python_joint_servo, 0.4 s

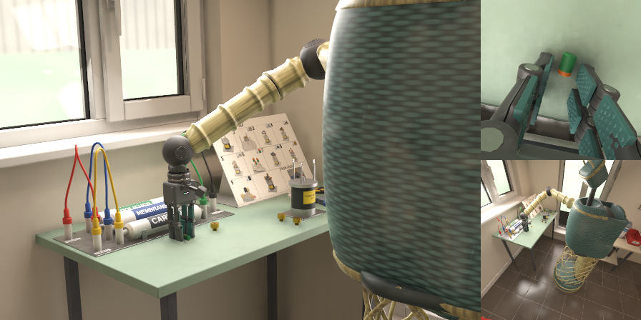R joints 97 45 56 99 91 61 67, 744 -265 799, -1 0 -100, 27 96 0, 28. Torso joints 691. Base. Camera -200 1024 1316, 49 -85 -19, -87 -50 -2
arm.servo_j([1.696, 0.789, 0.972, 1.720, 1.595, 1.057, 1.171])
arm.gripper.move(0.028)
torso.move(0.691)
base.move(0.000, 0.000, 0.000)

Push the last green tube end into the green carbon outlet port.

arm.servo_j([1.695, 0.789, 0.972, 1.720, 1.597, 1.058, 1.171])
arm.gripper.move(0.010)
